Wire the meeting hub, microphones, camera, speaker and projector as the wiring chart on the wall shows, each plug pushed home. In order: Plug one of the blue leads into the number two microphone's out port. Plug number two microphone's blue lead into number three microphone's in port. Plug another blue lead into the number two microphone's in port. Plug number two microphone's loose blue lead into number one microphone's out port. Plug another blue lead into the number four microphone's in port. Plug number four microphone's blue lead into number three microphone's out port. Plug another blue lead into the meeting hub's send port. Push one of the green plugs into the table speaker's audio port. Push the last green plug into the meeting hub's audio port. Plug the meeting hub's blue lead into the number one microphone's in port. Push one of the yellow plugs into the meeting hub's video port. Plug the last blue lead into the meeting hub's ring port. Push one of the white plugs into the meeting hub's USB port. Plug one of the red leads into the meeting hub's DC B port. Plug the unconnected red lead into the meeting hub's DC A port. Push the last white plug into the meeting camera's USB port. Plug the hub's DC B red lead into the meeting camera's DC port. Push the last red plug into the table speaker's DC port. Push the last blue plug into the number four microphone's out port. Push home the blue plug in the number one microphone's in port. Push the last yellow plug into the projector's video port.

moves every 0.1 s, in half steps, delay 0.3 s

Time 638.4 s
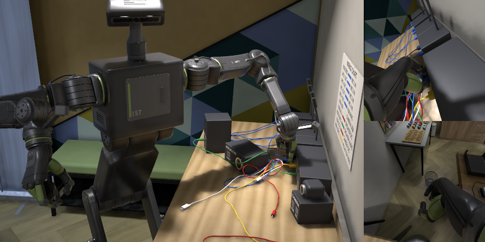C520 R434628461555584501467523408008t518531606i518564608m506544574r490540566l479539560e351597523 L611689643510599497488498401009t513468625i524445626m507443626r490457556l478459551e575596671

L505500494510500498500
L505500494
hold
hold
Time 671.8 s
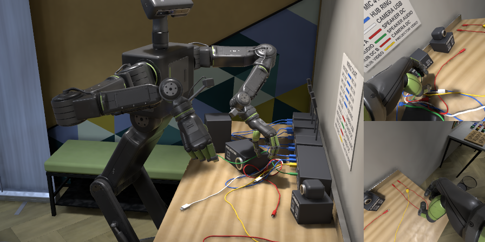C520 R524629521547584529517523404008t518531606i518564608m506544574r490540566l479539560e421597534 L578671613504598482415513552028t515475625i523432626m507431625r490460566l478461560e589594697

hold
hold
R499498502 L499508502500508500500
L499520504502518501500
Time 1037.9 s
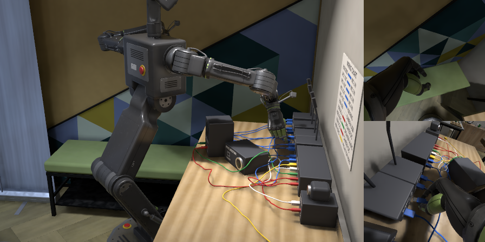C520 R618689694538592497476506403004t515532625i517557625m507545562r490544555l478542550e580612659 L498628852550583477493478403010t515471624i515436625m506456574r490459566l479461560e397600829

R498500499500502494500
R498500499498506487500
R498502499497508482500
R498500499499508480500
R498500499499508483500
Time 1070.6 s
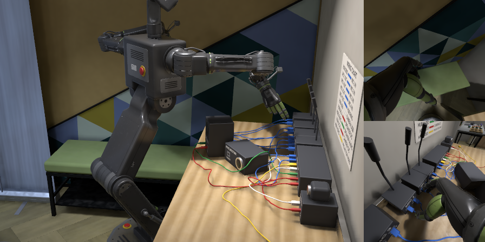C520 R619666723552585508506506400060t515511624i524586626m506586625r490541566l479539560e583597677 L498628852550583477493478403072t515512623i515394624m506456574r490459566l479461560e397601829

R477432432508440507500
R478430434506438505500t501510497i499494498m500495498r500500499l500500499
R478430434505438507500t500503500i500496500m500496500r500500501l500499500
R481434436505440507500l500500501
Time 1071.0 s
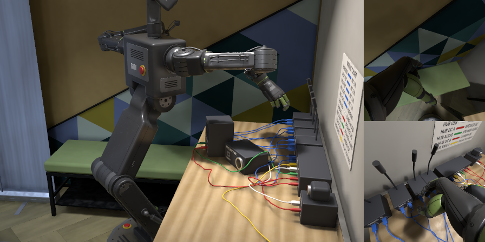C520 R614651710540585535549513414032t515524624i524571626m506571625r490541566l479539560e577588643 L498628852550583477493478403072t515512623i515394624m506456574r490459566l479461560e397600829

R483436440505442507500t500509498i500495499m500495499r500500499l500500499
R484446452503452505500t503529489i498484495m500485494r500500497l500500498
R489462467500466503500t500508498i499495499m500496499r500500499l500500499
R494480482499480502500t499489504i501505502m500505503r500500502l500500501
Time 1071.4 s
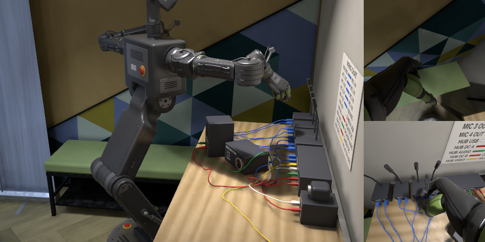C520 R608637697516584552581519444020t516529624i524565625m506565625r490540566l479539560e556593614 L498628852550583477493478403072t515512623i515394624m506456574r490459566l479461560e397600829

Rm500509504
Rt499489503i501506501
R500500500500500500500
hold
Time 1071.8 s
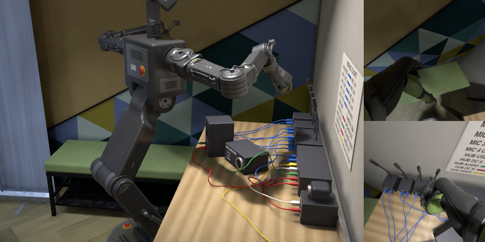C520 R605628690499583555592522468003t516541621i523558624m506559623r490540565l479539559e545599605 L497628852550583477493478403072t515512623i515394624m506456574r490459566l479461560e397600829

hold
hold
hold
hold
R499500502
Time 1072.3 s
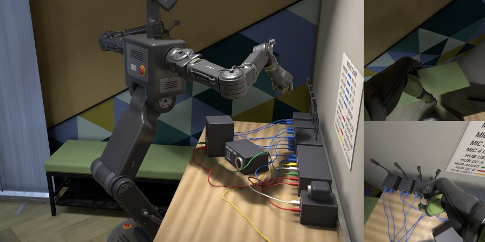C520 R605628690498583555592522469019t515530624i524564625m506564625r490541566l479539560e545599605 L498628852550583477493478403072t515512623i515394624m506456574r490459566l479461560e397600829

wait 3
B500499498
B499495492
R500498500 B499490484
B498484476
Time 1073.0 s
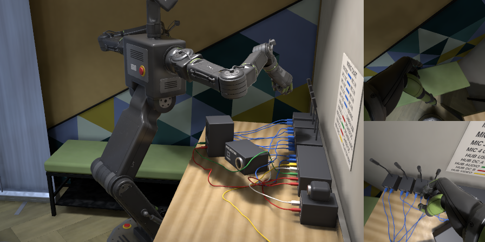C520 R605628690498583555592522469019t515530624i524564625m506564625r490541566l479539560e545599605 L498628852550583477493478403072t515512623i515394624m506456574r490459566l479461560e397600829

B497479468
B496474460
B495470453
B494466447
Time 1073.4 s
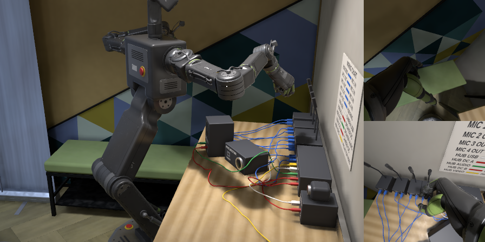C520 R606628679502584555591522464019t515530624i524564625m506564625r490541566l479539560e542599599 L507629846549583474488477403072t515512623i515394624m506456574r490459566l479461560e404600829

B494462442
B493459436
B492456431
B491453426
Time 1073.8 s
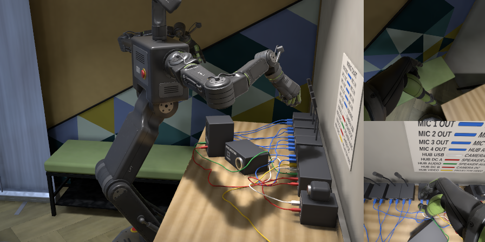C520 R604628645509584554584522451019t515530624i524564625m506564625r490541566l479539560e531599578 L531628825545583468474478406072t515512623i515394624m506456574r490459566l479461560e425600824

B491451422
B491449420
B490448418
B489446416
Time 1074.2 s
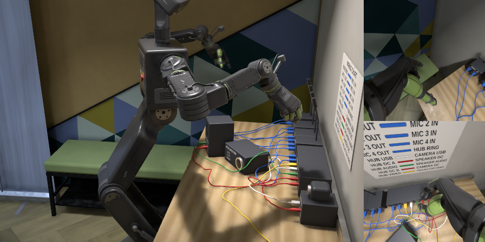C520 R594628599521584551572522434019t515530624i524564625m506564625r490541566l479539560e508599549 L561629791537583459454478414072t515512623i515394624m506456574r490459566l479461560e455600812

B489447416
B490447416
B490448417
B491449420
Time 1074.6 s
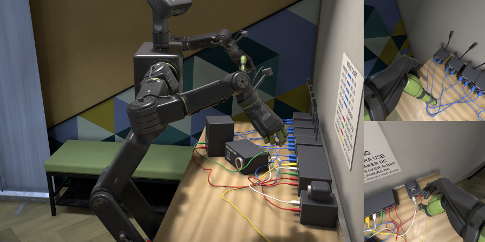C520 R570629549532584544554522419019t515530624i524564625m506564625r490541566l479539560e475599522 L585628743525584451435478428072t515512623i515394624m506456574r490459566l479461560e487600790

B491450423
B491452425
B492456430
B493459435
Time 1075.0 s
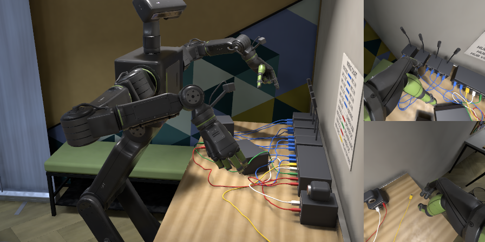C520 R534628507542583535532522408019t515530624i524564625m506564625r490541566l479539560e435599504 L596628691513584447419478446072t515512623i515394624m506456574r490459566l479461560e513600761

B493461440
B494465446
B495470452
B496475460
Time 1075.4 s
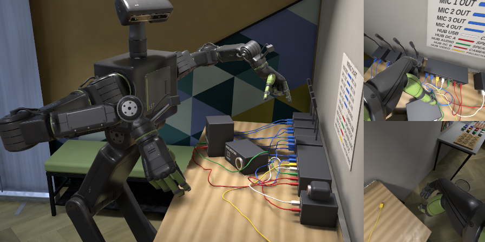C520 R497629479549583526513522403019t515530624i524564625m506564625r490541566l479539560e399599497 L595628647502584445410478463072t515512623i515394624m506456574r490459566l479461560e530600731

B497479468
B498484475
B499489482
B499494491
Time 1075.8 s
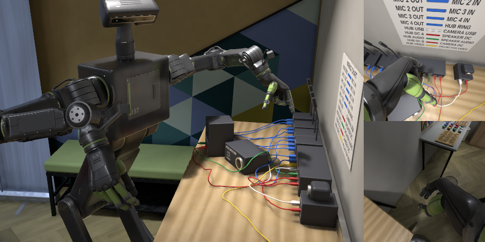C520 R470629465552583519499523403019t515530624i524564625m506564625r490541566l479539560e373599496 L590628618494584446405478476072t515512623i515394624m506456574r490459566l479461560e537600709

hold
hold
hold
hold
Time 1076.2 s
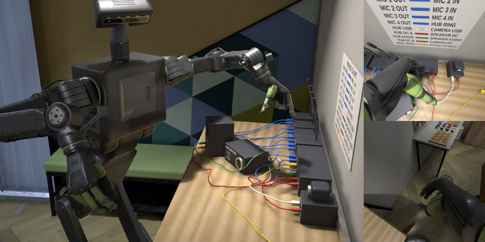C520 R460629462553583517495522403019t515530624i524564625m506564625r490541566l479539560e363599497 L587628609492584446404478480072t515512623i515394624m506456574r490459566l479461560e538600700

hold
hold
L495508485501498498500t500489501i500512502
L492522467
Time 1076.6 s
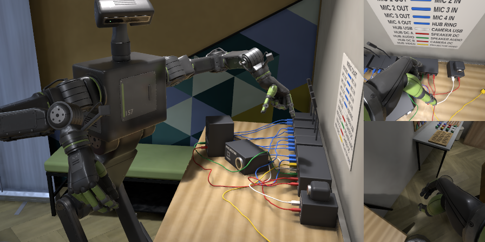C520 R461628462552584516495522403019t515530624i524564625m506564625r490541566l479539560e363599497 L587628610492583446405478480072t515512623i515394624m506456574r490459566l479461560e538600700

L487538441503496497500t500487500i500513500
L485550423505494494500t500490495i500511491
L479556411507492492500t500488489i500512487
L479558408505492494500t501488484i501511484
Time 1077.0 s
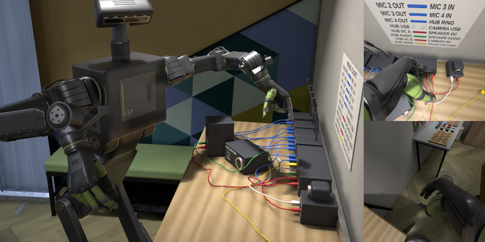C520 R461628462553583516495522403019t515530624i524564625m506564625r490541566l479539560e363599497 L586632605493584446405479479056t515502624i515405626m506456574r490459566l479461560e540598699

L476558405505492494500t501490487i501510490e574460381
L476556405505494494500t501489492i501509495e566470369
L476554408505494494500t499497499i499500501m500500499r500500499e553484363
L475556407504494495500t500496499i500503500m499500500r500501500e541500361
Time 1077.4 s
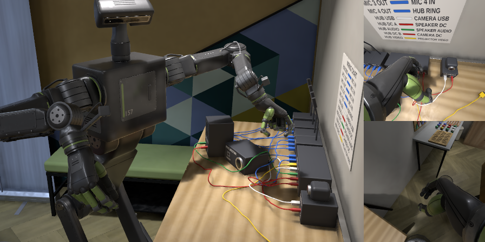C520 R461628462552584516495522403019t515530624i524564625m506564625r490541566l479539560e363599497 L582644586500587450405484473033t516487611i516422610m506456574r490459566l479461560e555589682

L476554408502494494500t500498499i501504498m500500499e527512362
L476554405502494494500t501493497i502510496m500500497r500500497l500500497e516520363
L475554407505494494500t500500499i500502499m501500500r500499500l500501500
L476552405505494494500t500496499i500504499m500500499r500499499l500500499
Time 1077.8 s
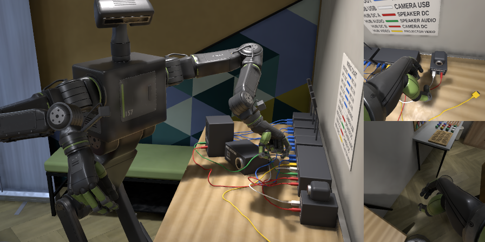C520 R461628462552584517495522403019t515530624i524564625m506564625r490541566l479539560e363599497 L577657566505588453406489469024t516480607i516427609m506456574r490460566l479461560e566585653

L476552405504494495500t500501501i499496502m500500502r500500502l500500502
L478552404504492495500l500500501
L481550406502492494500
L482550405502492494500
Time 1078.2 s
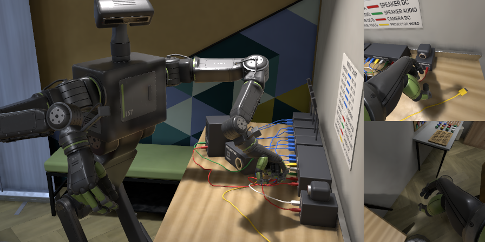C520 R461629462552583517495522403019t515530624i524564625m506564625r490541566l479539560e363599497 L573669545511590457407495464016t516476605i517433606m506456573r490459565l479461559e567591624

L485552413504492495500
L486554424504494495500
L491548452503496497500
L497536479
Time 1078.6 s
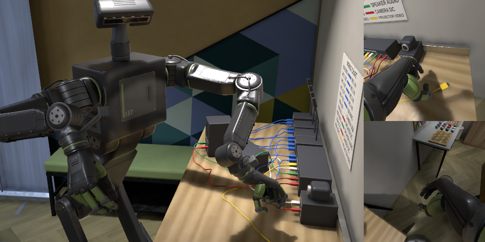C520 R461629462552583517495522403019t515530624i524564625m506564625r490541566l479539560e363599497 L569681524517590461409499458019t517477606i517429608m506456574r490460566l479461560e558602600

L503518497
hold
hold
hold
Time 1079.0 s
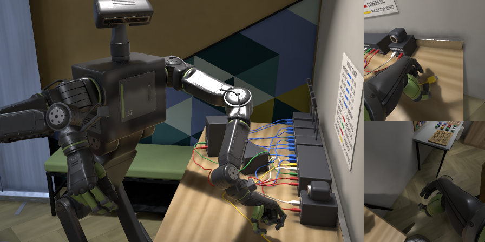C520 R461629462553583517495522403019t515530624i524564625m506564625r490541566l479539560e363599497 L567690515520591463410502456019t517477606i517429608m506456574r490460566l479461560e548611587

hold
hold
hold
L502496504
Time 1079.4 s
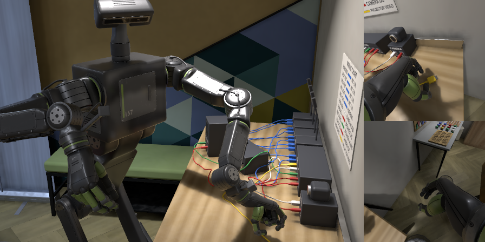C520 R461628462553583517495522403019t515530624i524564625m506564625r490541566l479539560e363599497 L567691515520591463410502456019t517477606i517429608m506456574r490460566l479461560e548612587

hold
hold
L500498503
hold
L500496503
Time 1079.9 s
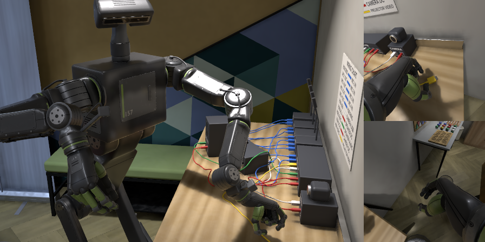C520 R461629462553583517495522403019t515530624i524564625m506564625r490541566l479539560e363599497 L567690515520591463410502456019t517477606i517429608m506456574r490460566l479461560e548612587

L499488507
L498480511
L499486513
L498498511
L499508510
L500514506
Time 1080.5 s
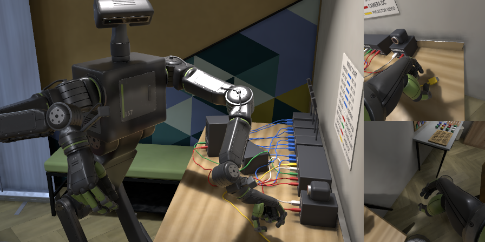C520 R461629462553583517495522403019t515530624i524564625m506564625r490541566l479539560e363599497 L567688516520591463410502456019t517477606i517429608m506456574r490460566l479461560e549610588

L500510503
hold
hold
hold
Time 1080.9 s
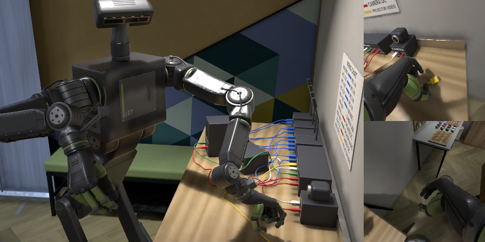C520 R461629462553583517495522403019t515530624i524564625m506564625r490541566l479539560e363599497 L567690517520591463410502456019t517477606i517429608m506456574r490460566l479461560e549611589

L500498503
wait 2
L507508492498496499500
L514520481497492500500
L517532475499492502500
L518536476500492500500
L512532486e466540481
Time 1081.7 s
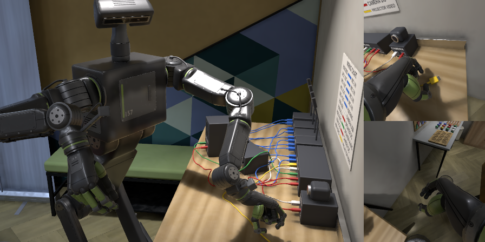C520 R461629462553583517495522403019t515530624i524564625m506564625r490541566l479539560e363599497 L568691516521591463411502455019t517477606i517429608m506456574r490460566l479461560e548612588

L504524498e481534497
L502522504e486528498
L502518504e487524499
L499510502
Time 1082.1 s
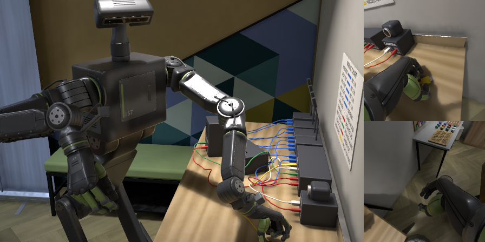C520 R461629462553583517495522403019t515530624i524564625m506564625r490541566l479539560e363599497 L571699511522591464413502451019t517477606i517429608m506456574r490460566l479461560e541619583

hold
Li500501500
Lt500500501
hold
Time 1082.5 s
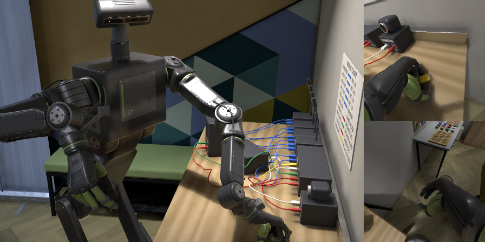C520 R461628462553583517495522403019t515530624i524564625m506564625r490541566l479539560e363599497 L572702511522590463413502451019t517477606i517429608m506456574r490460566l479461560e539624583

hold
Lt501496501i501505500
hold
L500502503i501505500
Lt500497500i501505500
Li500505500
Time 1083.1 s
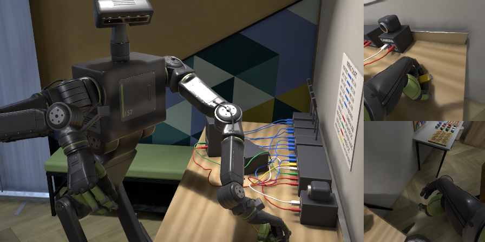C520 R461629462553583517495522403019t515530624i524564625m506564625r490541566l479539560e363599497 L571702511522590463413501451016t517475606i517432608m506456574r490460566l479461560e539624583

Lt499502500i500505500
Lt499501500i500501500
Lt500494498i501505497m500500499r500500499l500500499
Lt500487496i502510494m500500497r500500497l501500497
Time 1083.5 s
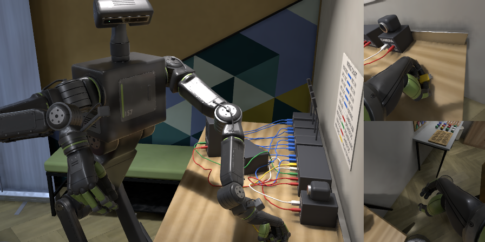C520 R461629462553583517495522403019t515530624i524564625m506564625r490541566l479539560e363599497 L571702511522590463413501451010t518472606i518438608m506456574r490460566l479461560e539624583

Lt501483493i503514491
Lm500500497r500500497e496512502
Lt501483493i503517491m500500497r500500497l501500497
Lm500500497r500500497
